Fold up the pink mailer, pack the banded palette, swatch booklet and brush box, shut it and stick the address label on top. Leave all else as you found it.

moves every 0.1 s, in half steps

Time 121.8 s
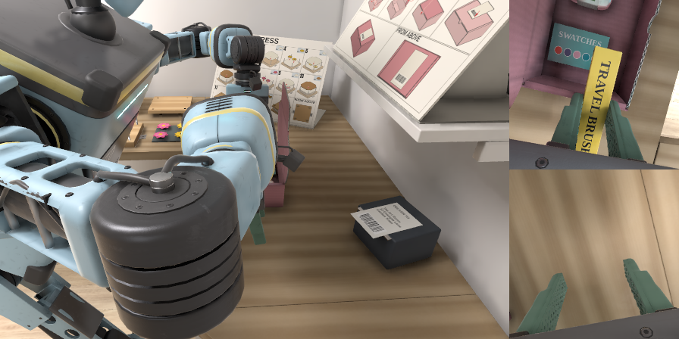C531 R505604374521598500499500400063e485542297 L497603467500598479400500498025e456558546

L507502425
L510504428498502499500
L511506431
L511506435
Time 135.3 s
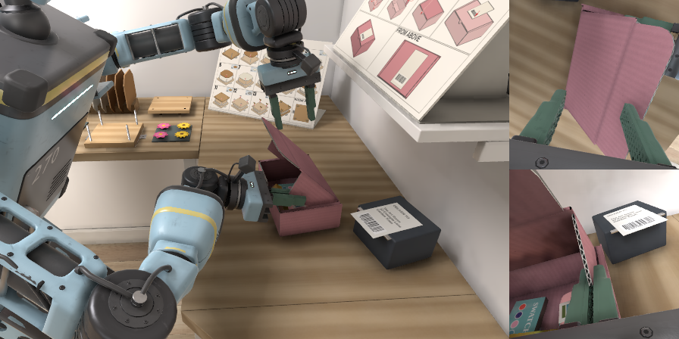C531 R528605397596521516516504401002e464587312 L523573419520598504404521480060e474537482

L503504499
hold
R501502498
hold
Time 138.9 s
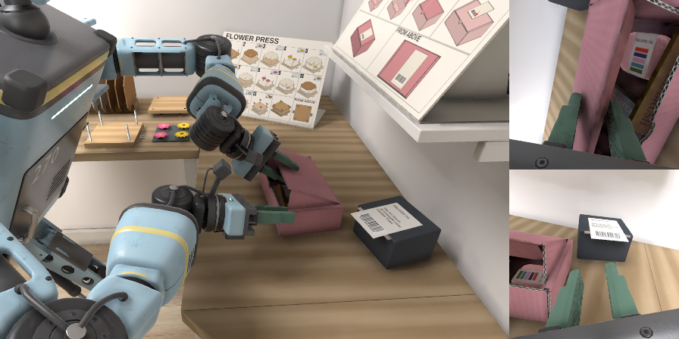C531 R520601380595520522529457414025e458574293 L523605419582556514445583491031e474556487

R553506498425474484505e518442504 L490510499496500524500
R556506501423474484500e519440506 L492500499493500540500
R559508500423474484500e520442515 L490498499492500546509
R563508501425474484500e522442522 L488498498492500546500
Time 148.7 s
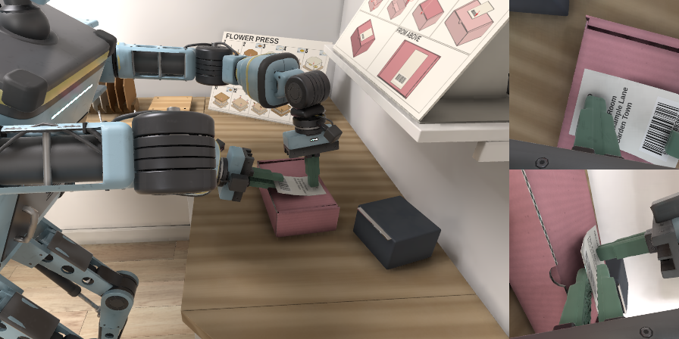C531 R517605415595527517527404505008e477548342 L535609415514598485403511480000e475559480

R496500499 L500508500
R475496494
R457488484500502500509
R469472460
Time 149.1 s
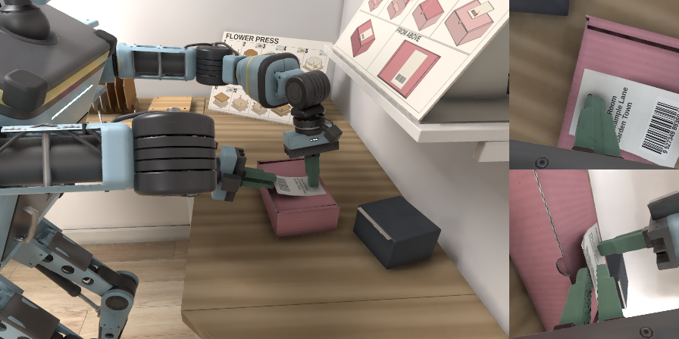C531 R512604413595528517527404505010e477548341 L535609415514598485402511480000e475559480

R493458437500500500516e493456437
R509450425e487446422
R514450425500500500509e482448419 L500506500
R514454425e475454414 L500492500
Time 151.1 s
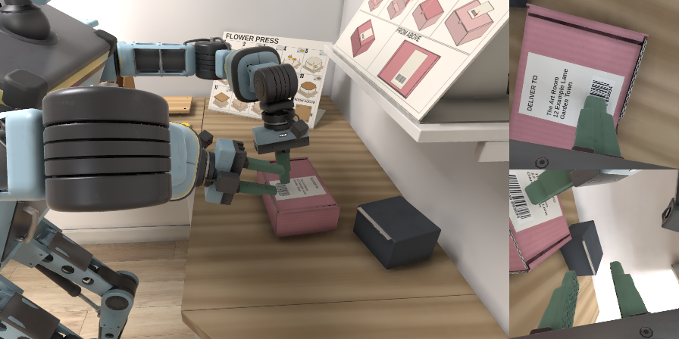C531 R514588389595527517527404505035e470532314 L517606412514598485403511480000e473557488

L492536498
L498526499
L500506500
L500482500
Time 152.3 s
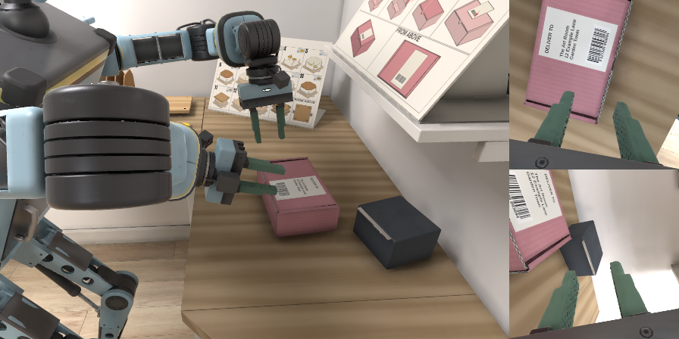C531 R514588389595527517527404505035e470532315 L510586430514598484403511480044e467549506

L495492515
L502500501
hold
hold
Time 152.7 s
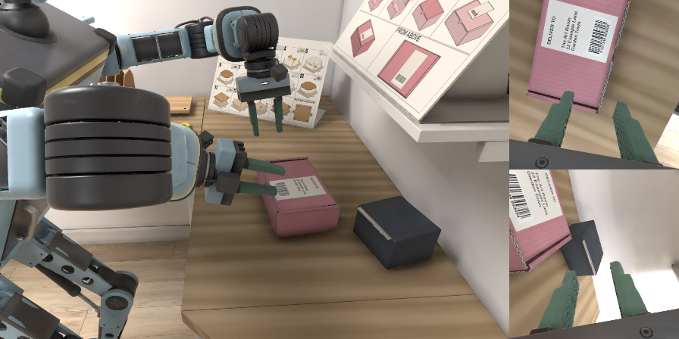C531 R514588389595527517527404505035e470532315 L509585432513598485402510480044e466548507

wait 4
R500498500
hold
hold
hold
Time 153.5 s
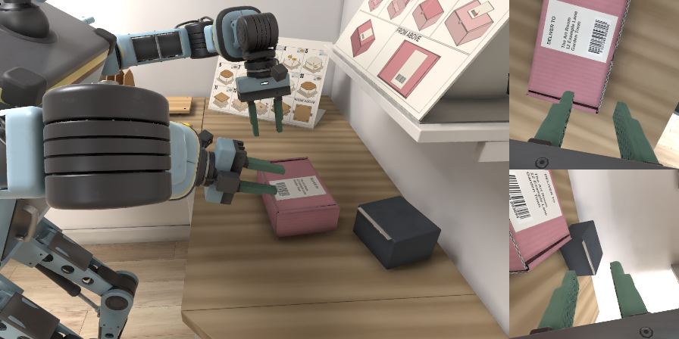C531 R514588389595527517527404505035e470532315 L509585432513598485402510480044e466548507

hold
hold
hold
hold
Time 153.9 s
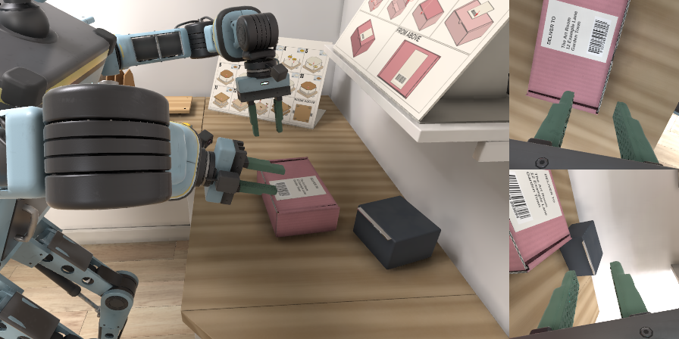C531 R514588389595527517527404505035e470532315 L509585432513598485402510480044e466548507

hold
hold
hold
hold
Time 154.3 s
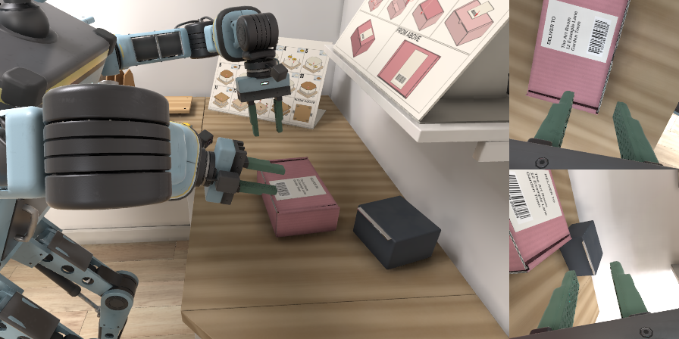C531 R514588389595527517527404505035e470532315 L509585432513598485402510480044e466548507

done
